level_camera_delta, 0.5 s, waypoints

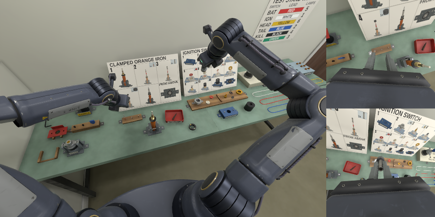R 201 367 566, 2 84 54, 88 -28 39, 13. L -201 511 447, 3 87 48, 99 2 -10, 30. Base. Camera 696, 0 77 64, 100 0 0

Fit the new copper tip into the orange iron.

R500500501500500500488 L474606508512487498500 B500500500
